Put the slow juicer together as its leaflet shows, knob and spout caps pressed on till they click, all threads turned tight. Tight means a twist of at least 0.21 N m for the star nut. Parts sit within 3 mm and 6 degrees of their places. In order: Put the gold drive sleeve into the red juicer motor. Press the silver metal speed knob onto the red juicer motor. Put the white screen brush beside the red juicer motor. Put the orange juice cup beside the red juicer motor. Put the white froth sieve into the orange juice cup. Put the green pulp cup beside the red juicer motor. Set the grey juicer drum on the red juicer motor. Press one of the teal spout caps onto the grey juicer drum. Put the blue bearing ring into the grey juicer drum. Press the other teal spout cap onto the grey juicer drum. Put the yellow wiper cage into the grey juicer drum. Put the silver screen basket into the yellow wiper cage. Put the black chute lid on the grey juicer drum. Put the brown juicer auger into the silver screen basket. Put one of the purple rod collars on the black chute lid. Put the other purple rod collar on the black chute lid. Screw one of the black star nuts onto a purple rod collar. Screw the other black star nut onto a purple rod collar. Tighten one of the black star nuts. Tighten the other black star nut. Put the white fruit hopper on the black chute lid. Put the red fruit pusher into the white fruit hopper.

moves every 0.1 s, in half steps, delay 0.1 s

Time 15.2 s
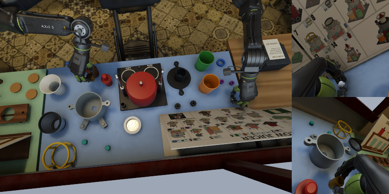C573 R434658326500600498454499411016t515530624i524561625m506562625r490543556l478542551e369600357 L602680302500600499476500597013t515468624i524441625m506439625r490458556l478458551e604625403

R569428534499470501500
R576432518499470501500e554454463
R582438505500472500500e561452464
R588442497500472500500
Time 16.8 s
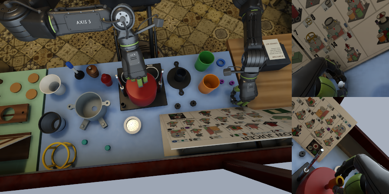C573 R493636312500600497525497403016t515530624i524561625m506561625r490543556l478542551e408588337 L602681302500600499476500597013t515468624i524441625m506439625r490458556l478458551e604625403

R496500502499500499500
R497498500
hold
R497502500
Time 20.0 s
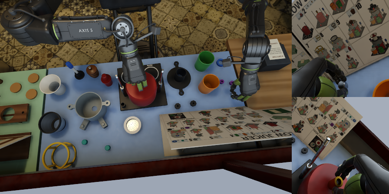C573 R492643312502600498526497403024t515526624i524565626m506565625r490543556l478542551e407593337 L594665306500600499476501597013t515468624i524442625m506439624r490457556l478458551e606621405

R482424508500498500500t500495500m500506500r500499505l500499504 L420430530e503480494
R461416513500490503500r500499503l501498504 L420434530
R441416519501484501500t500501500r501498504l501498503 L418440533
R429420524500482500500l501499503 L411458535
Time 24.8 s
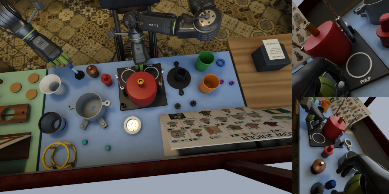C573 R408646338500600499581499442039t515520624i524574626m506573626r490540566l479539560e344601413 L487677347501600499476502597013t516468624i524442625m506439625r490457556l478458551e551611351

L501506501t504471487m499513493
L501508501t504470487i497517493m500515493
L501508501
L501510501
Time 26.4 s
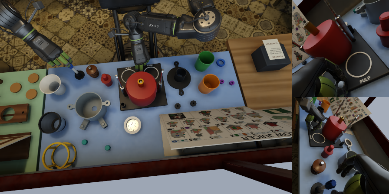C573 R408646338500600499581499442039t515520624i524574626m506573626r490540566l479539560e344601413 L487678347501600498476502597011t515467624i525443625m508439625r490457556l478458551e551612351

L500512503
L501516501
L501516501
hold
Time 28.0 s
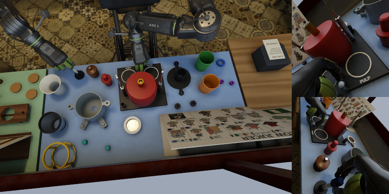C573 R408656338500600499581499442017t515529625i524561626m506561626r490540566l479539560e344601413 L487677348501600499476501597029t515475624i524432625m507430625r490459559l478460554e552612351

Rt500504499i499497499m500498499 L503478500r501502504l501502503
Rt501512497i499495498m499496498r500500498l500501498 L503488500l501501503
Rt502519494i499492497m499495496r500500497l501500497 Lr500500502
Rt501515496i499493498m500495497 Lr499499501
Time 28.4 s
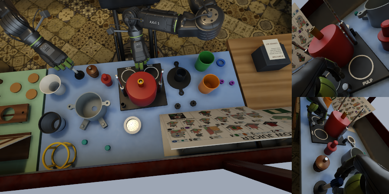C573 R408655338500600499581499442015t515529625i524560626m506559626r490540565l479539559e344601413 L487673347501600499476501597028t515475624i523432625m507432625r491461564l479462558e552609351

Ri498492497m500494497r500500497l501501497 Lr499499501l500500501
Ri498491497r500500497l501500497 L500496503t500507500i500493500m499493500r500499501l500500501
R501490501t502514496 L500478503t500519500i500481500m499481500r500499501e497482497
R501478501t502515496r500500497l500500498 L501456501t500530500i500470500m500470500r500500501
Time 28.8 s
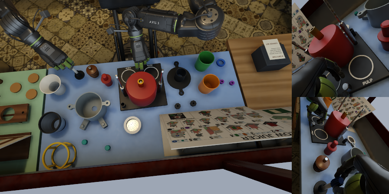C573 R408655338500600499581499442014t515531624i524560626m506559625r491540561l479540555e344601413 L487672348501600499476501597035t515478624i523429625m506428625r490460565l479461559e552609351

R503464503l500500498 L503426500t500526500i500477500m500475500e501452499
R504454501i498491497r499500497l500500498 L503406500i500486500e499412501
R508446497t502516495m500493497r499501498l500501498 L511402500i500495500m500495500e512398508
R517446491i498490497 L524416495t500501500e530422517
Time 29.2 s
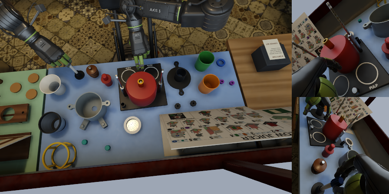C573 R408647338500600499581499442014t515531624i524560626m506559625r490540558l479539553e344601413 L487656347501600498476502597091t515507624i524401625m506400625r490460566l479461559e553597351

R539460476r500501499 L555452482e566460529
R562476459t503517495r500501499l500501499 L582488473
R577488446 L601506468
R583496443r500501499 L606514468
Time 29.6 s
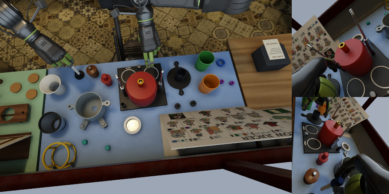C573 R418640331500600499581499442014t515531624i524560626m507559625r490541557l478541552e345601402 L500647343501600499476501597093t515507624i524400626m506399625r490460566l479461559e566587357

R583500443t503518494i498489496m499492497r500501499 L605516469e606516574
R583498446r500502499 L603514468500500500500e598512583
R581498447e547492408 L603512468500500500500e584516586
R583498446 L605514469e576518589
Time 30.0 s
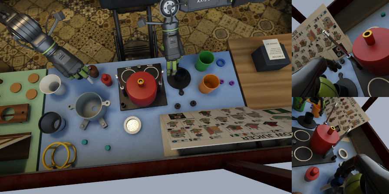C573 R436640319500600500581500442013t515531624i525560626m506559625r490543556l478541551e353600379 L523651335500600500476500597092t515507624i524400626m506399625r490460566l479461559e589590373

R583498443 L605514469e560514585
R583500443499500499500 L606514468500500500500
R581498445 L605514469
R580498446 L604514471
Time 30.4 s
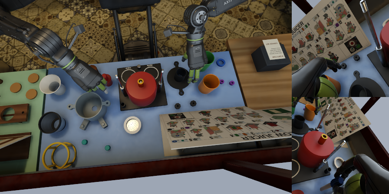C573 R454640306501600500581499442013t515531624i525560626m506559625r490543556l478541551e366599360 L545654328500600500477500597092t515507624i524400626m506399625r490460566l479461559e603594391

R573504450 L602512469500500500500
R561508458 L596512469
R539512473 L576510477
R517512488 L549504485
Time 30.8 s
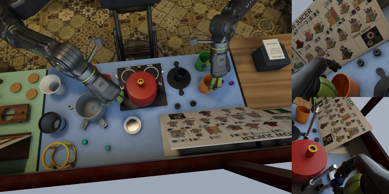C573 R469642296501600500581499442013t515531624i525560626m506559625r490543556l478541551e381600347 L567658321500600501477499597092t515507624i524400626m506399625r490460566l479461559e608598404

R501508499 L522498493
L506498500
R497498503499500499500
hold
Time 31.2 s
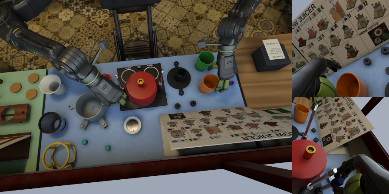C573 R470643295501600499581499442013t515531624i525560626m506559625r490543556l478541551e383601346 L572658319500600500477500597092t515507624i524400626m506399625r490460566l479461559e609598407

hold
hold
R496498502 L494496503
Re499490501 L493496502
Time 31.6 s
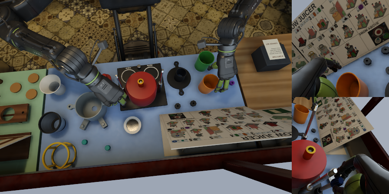C573 R471643295501600499581498442013t515531624i525560626m506559625r490543556l478541551e383601346 L572659319500600500476500597092t515507624i524400626m506399625r490460566l479461559e609598407

R496498502 Le498492496
hold
hold
hold
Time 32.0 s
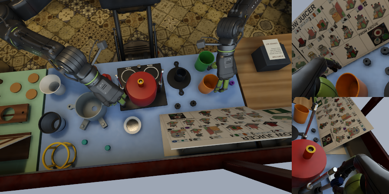C573 R470643295501600499581498442013t515531624i525560626m506559625r490543556l478541551e382599346 L571658319500600500477500597092t515507624i524400626m506399625r490460566l479461559e609597406

R497500503
R496504504500500497500
R496508504
R496510502500500497500
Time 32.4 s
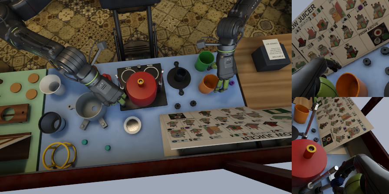C573 R470644295502600499581497442013t515531624i525560626m506559625r490543556l478541551e382600346 L571658319500600500476500597092t515507624i524400626m506399625r490460566l479461559e609597406

R499510501i497488496m500493497
R499510501
R499510501
R497510503
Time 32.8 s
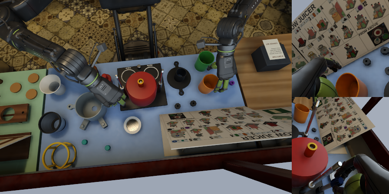C573 R470647295503600499581497442014t515531624i524560626m506559625r490543556l478541551e381601347 L571658319500600500477500597092t515507624i524400626m506399625r490460566l479461559e609597406

R497508503
R499508501
R499510501
R499510501
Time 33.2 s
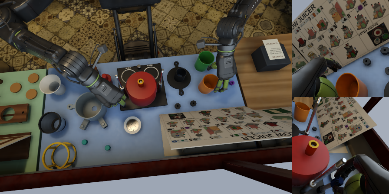C573 R470649295503600499581497442014t515531624i524560626m506559625r490543556l478541551e381603347 L571658319500600500477500597092t515507624i524400626m506399625r490460566l479461559e609597406

R499510501
R499510501
R500510503
R499508501
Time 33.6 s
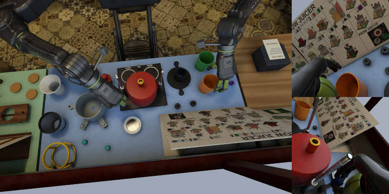C573 R470652295503600499581497442014t515531624i524560626m506559625r490543556l478541551e381604347 L571658319500600500477500597092t515507624i524400626m506399625r490460566l479461559e609597406

R499508501
hold
R497502503
hold
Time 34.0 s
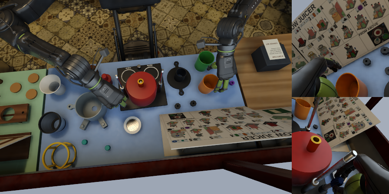C573 R470654295503600499581497442014t515531624i524560626m506559625r490543556l478541551e381605347 L571658319500600500477500597092t515507624i524400626m506399625r490460566l479461559e609597406

R499498501
Rt502515496i498490497m500495498 L497500503t500495500i500504500m500505500
Rt501506499i499496499m500498500 L499514501
R499498501500498500500t500499500i500501500m500501500 L501530501500498500500t500495500i500504500m500505500
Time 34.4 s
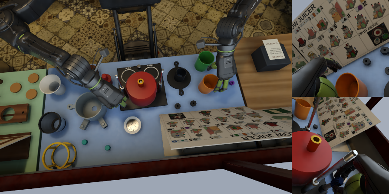C573 R470654295503600499581497442014t515531624i524560626m506559625r490543556l478541551e381605347 L571659319500600500476500597088t515504625i524402626m506402625r490460566l479461559e609597406

Rt500497500i500503500m500503500 L501534501t500496500i500504500m500505500
R499496501t500495500i500505500m500505500 L499528501t500495500i500504500m500505500
R497490503t500493499i500510499m500510499r500499502l501498502 L497516503t500495500i500504500m500505500
R497482503t500496499i500507499r500498506l500498505 L497504503t500495500i500504500m500505500
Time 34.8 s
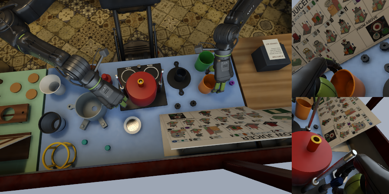C573 R470654295503600499582497443022t515527625i524564626m506563626r490543556l478541551e381605347 L571666319500600501476499597076t515499624i524407626m506408625r490460566l479461559e609599405

R499470501500502500500t500499500m500505500r500498504l501498505 Lt500496500i500504500m500505500
R500460503i499500500r500497504l500499503 L499498501t500495500i500504500m500501500
R500462503i500499500r500499505l500500502 Lt500501500i500504500m500499500
R499474501l500500502 Lt500495500i500501500m500503500
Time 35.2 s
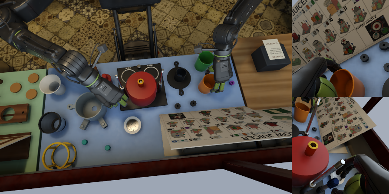C573 R470647295503600499581497442031t515524624i524570625m506569625r490540561l479539556e381603347 L571666319500600500476500597071t515496624i524411626m506410625r490460566l479461559e609600405

R497486500 Lt500488500i500504500m500507499r500500498l500499498
Rr500500502l501500502 Lt501480499i499507500m500510499r500500497l501500497
hold
Rl500500502 Lt501480499i499509500m500510499r500500497l501499497
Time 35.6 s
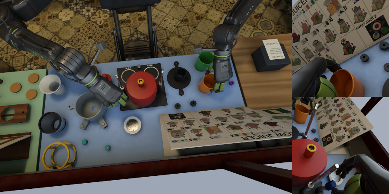C573 R470645295503600499581497442030t515524625i524569625m506569625r490540566l479539558e381601347 L571666319500600500476500597069t515495624i524411625m506411625r490460564l479461557e609600405

Rl500500501 Lr500500497l501499498
Ll500500498
R501494499t500492500i500508500m500508500 L499494501r500500497l500500498
R507486487t500480500i500520500m500520500 L499482501
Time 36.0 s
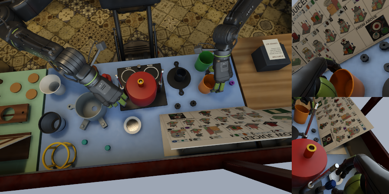C573 R470645295503600499581497442030t515524625i524569625m506569625r490540566l479539560e381601347 L571666319500600500476500597068t515495624i524411625m506411625r490460561l479460555e609600405

R514480470499500501500t500469500i500531500m500531500 L494464503
R525486447t500473499m500527499 L480442506500498500500r500499498l500499498
R536500432t500483498m500517499e565498468 L462426511500494500500e500490494
R535526429500500503500i500506499e572508469 L441424516500490500500e491470475
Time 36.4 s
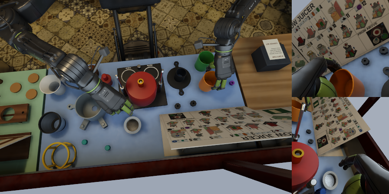C573 R474642286502600499581497442092t515494625i524600626m506601625r490540566l479539560e388600343 L569657320500600500474500597068t515495624i524411625m506411625r490460558l479460552e609598406

R531550434e574522473 L423428521501488501500r500499499l500499499e484456461
R522572450 L413438523500486500500
R513584468 L408456526501486499500
R506592484 L399472529503488500500t500481499r499499499
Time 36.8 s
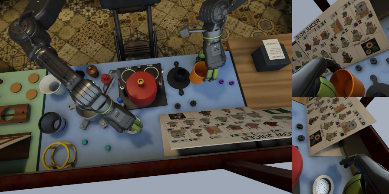C573 R481655273501600500582499442096t515490623i524604625m506604625r490540566l479539560e402605338 L553644325499600500465500594068t515495624i524411625m506411625r490459557l478459551e606591398

R501590496499500501500 L394484530501488501500
R497568500 L394490530500486500500e434472409
R499542501 L395496531500486500500e423472410
R499518501 L398508531501488501500e413482414
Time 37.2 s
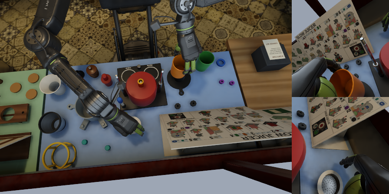C573 R481672272500600500582500442096t515490623i524604625m506604625r490540566l479539560e406614338 L530641331499600500456500590068t515495624i524411625m506411625r490458556l478458551e595586380

L402524529501488501500
L410542526500486500500
L419558523501488501500e404510436
R500498503 L438568517501490501500e418508454
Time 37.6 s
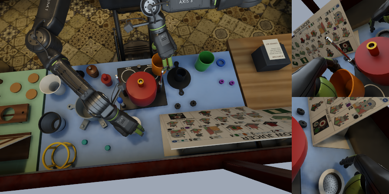C573 R481673272500600500582499442096t515490623i524604625m506604625r490540566l479539560e407616338 L510648337499600501447499585068t515495624i524411625m506411625r490458556l478458551e575585362

L458566513
L481550509500498500500
L496530504
L500512503
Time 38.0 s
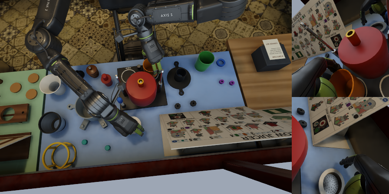C573 R481673272501600499582499442096t515490623i524604625m506604625r490540566l479539560e406616338 L502661339499600501444499583068t515495624i524411625m506411625r490458556l478458551e561589354

hold
hold
L501498501
Lt502481499r500499499
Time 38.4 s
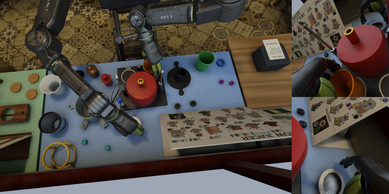C573 R481673272501600499582499442096t515490623i524604625m506604625r490540566l479539560e406616338 L502662339499600501444499583068t515495624i524411625m506411625r490458556l478458551e561590354

hold
R503498503 L504498501
hold
hold
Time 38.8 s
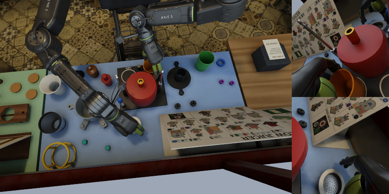C573 R482673272501600499582499442096t515490623i524604625m506604625r490540566l479539560e407616338 L503662339499600501444499583068t516495624i524411625m506411625r490457556l478458551e561590354

hold
L500502503
L500504503
L500504503
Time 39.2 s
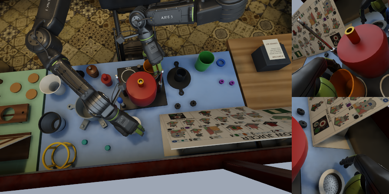C573 R482673272501600499582499442096t515490623i524604625m506604625r490540566l479539560e407616338 L503663339499600501444499583068t516495624i524411625m506411625r490457556l478458551e561591354

L500504500
hold
hold
R500512503t500508501i499494501m500495500 L500500503499498501500t500486499i500507500m500508499
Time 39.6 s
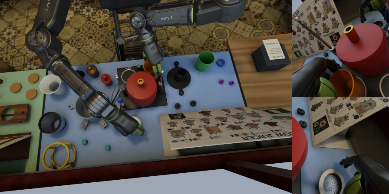C573 R482673272501600499582499442096t515490623i524604625m506604625r490540566l479539560e407616338 L503664339499600501444499583068t516495624i524412625m506411625r490457556l478458551e561591354

R500526503i499493501 L500500503499496501500t500495500i500502500m500503500
R500530503m500494500e507510501 Lt500501500i500499500m500499500
R501522501t500505500i500496500m500495500 L501496501t500503500i500496500m500496500
R500510500t500504500i500497499m500495500 L501484501500502500500t500505500i500495500m500495500
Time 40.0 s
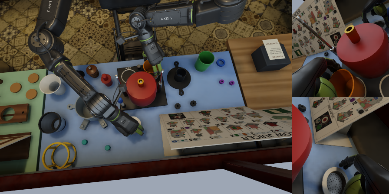C573 R482679272501600500581499442085t515498625i523597626m506599625r490540566l479539560e407618338 L503664339499600500443499582071t515497624i524411625m506410625r490457556l478458551e561592354

Rt500504500i500497500m500495500 L503466503500504500500t500512500i500488500m500488500r500500503l500501504
Rt500505500i500496500m500495500 L513442504500508500500t500510500i500491500m500491500r500501504l500501503
Rt500505500i500495500m500495500 L526424507500514500500t500505500r500502507l501502506e547446532
Rt500501500i501500500m500499500 L543412510500524500500m500499500r500501504l500501503
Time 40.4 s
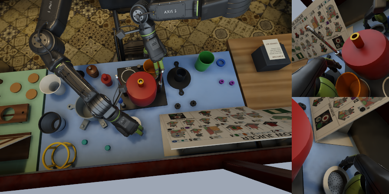C573 R482680272501600500582499442077t515502624i523593626m506593625r490540566l479539560e408618338 L505655339499600500447499585094t515508624i524399625m506400625r490458559l478459554e564588356

Rt500508500i500498500m500497500r500500499l500500499 L557410512500532500500r500499504l500500503
Rt501515501i500495501m500494500r500500497l501500497 L566416514500534500500r500500502l500500502
Rt501519500i499491501m500491500 L571426514499534499500r500500502
R500498503r500500497 L583450517499536499500
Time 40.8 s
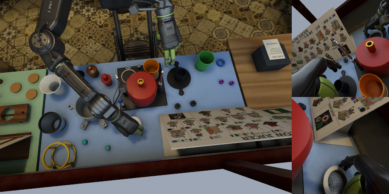C573 R482680272501600499582499442075t515503624i524593625m506593625r490540564l479539558e408618338 L517636341499600501468499595093t515507624i524399625m506399625r490458564l478460558e583577371

Rt500518499i499490500m500489499r500500497l501500497 L595474518500536500500r500500501l501500501
L604492520501536499500r500501501e592554648
Rr500500497 L608502521501536499500e573562657
Rt501519500i500491501r500500497l500500498 L604512520500536500500r500501501
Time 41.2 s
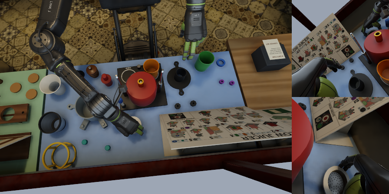C573 R482680272500600499582499442074t515503624i523592625m506592625r491540561l480539555e408618338 L538632345499600501494499600093t515507624i524399625m506399625r490459565l479460559e605584399

L597526519499534499500
L583550517499534499500
Rm500491500r499501498l500501499 L568572514500536497500
L561582513500536497500
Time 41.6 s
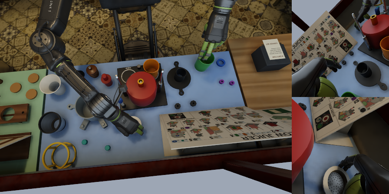C573 R482680272500600499582499442074t515503624i524592626m506592625r491539559l479539553e408618338 L558640348499600500520500598093t515507624i524399625m506399625r490460566l479460559e612599429

L557582512499534499500
Rr500501499l500501499 L544566511499526499500
L529544507499516499500
L513520504500508500500
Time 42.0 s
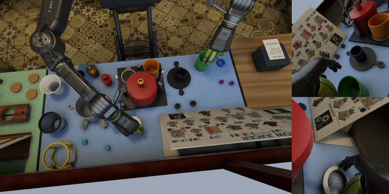C573 R482680272500600499582499442074t515503624i524592626m506592625r490541557l479541552e408618338 L569656350500600500541500591093t515507624i524399625m506399625r490460566l479460559e611603440

Rm500490499r500501499l500501499 L503504503500504500500
hold
hold
Rr499502499
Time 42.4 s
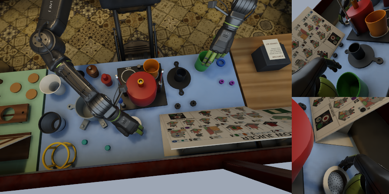C573 R482680272500600499582499442074t515503624i524592626m506592625r490542556l478542551e408618338 L571658350499600500544500590093t515507624i524399625m506399625r490460566l479460559e611604441

hold
L496496502
R497496500 L493496502
hold
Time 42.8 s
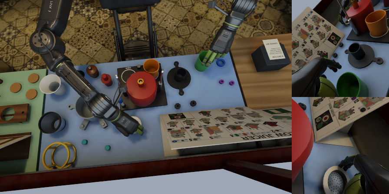C573 R482680272500600499582499442074t515503624i524592626m506592625r490543556l478542551e408618338 L570658350499600500544500590093t515507624i524399625m506399625r490460566l479460559e611604441

hold
R497498503
L499496501
L499506501t500495500i500505500m500505500
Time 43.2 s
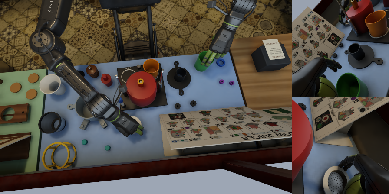C573 R482680272500600499582499442074t515503624i524592626m506592625r490543556l478542551e408618338 L570658350499600500544500590093t515507624i524399625m506399625r490460566l479460559e611603441

L497524500
L497538500t499495500m500505500
Rt502519499i499491500 L499536501t499496500i500504500m500505500
L499524501t500495500i500505500m500505500
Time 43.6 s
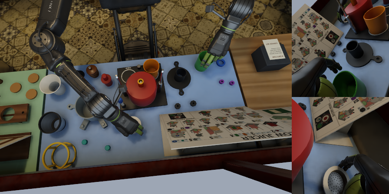C573 R482680272500600499582499442074t515503624i524592626m506592625r490543556l478542551e408618338 L570664350499600501544500590082t515501625i524404625m506405625r490460566l479460559e611603440

L497510503m500505500
Lt500496500i500504500m500505500
Lt500496500i500505500m500505500
Lt500496500m500505500
